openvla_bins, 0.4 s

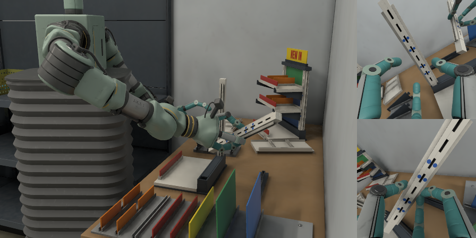R 174 50 1032, 91 18 38, -2 92 -40, 23, tips 0 -28 146, 6 15 140, -6 13 140. L 94 7 1299, 89 10 -44, -45 24 -86, 72, tips 0 44 146, 38 -22 146, -39 -22 146. Base. Camera 1260, 0 -97 -25

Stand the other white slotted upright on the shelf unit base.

102 112 128 81 155 111 14 128 128 128 128 128 128 128 128 128 128 128 128 128 128 128 130 128 128 128 128 128 128 128 128 128 128 128 128
